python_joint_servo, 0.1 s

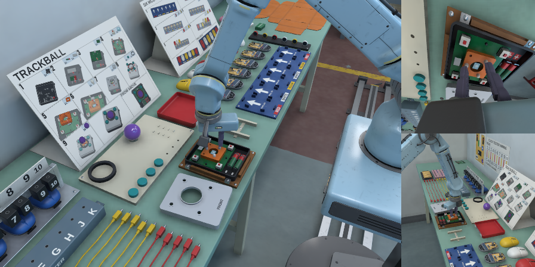R joints -16 47 -1 114 -3 22 67, 510 119 55, 0 0 -100, -86 -51 0, 29. Torso joints 579. Camera 218 754 680, 34 -68 -65, -90 -44 0
arm.servo_j([-0.275, 0.816, -0.021, 1.989, -0.061, 0.392, 1.164])
arm.gripper.move(0.029)
torso.move(0.579)

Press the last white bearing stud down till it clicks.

arm.servo_j([-0.285, 0.818, -0.023, 1.984, -0.058, 0.394, 1.169])
